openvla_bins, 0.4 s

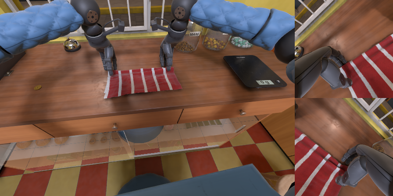R 85 -147 527, 6 86 50, -14 -49 86, 51, tips 17 12 124, 26 79 124, 6 80 125, -16 81 121. L -153 -124 508, 6 86 50, 14 49 -86, 51, tips 17 -12 124, 26 -79 124, 6 -80 125, -16 -81 121. Camera 1267, 0 -62 -78

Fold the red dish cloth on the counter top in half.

128 125 128 128 128 128 143 128 128 128 129 130 128 128 128 128 128 128 128 127 125 129 128 128 128 142 128 127 128 128 127 128 128 128 127 128 128 128
